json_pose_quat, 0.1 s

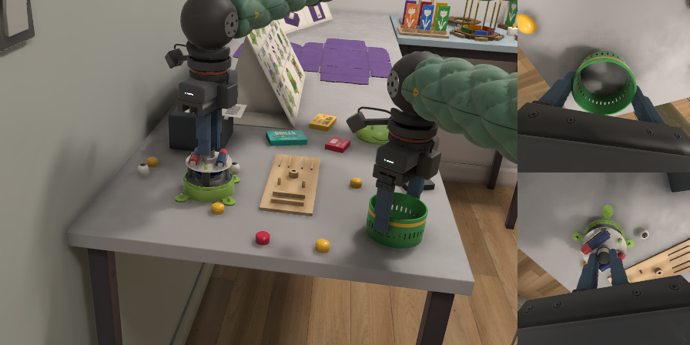R 896 -11 87, 0 0 -100, -51 -86 0, 19. L 597 120 38, 0 0 -100, -69 -72 0, 87. Camera 863 858 474, -6 -89 -45, -100 4 4
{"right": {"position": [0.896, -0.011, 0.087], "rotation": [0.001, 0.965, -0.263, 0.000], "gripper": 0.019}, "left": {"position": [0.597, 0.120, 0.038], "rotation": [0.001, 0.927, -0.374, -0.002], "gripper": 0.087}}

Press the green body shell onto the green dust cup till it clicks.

{"right": {"position": [0.896, -0.011, 0.079], "gripper": 0.009}, "left": {"position": [0.598, 0.120, 0.038], "gripper": 0.085}}
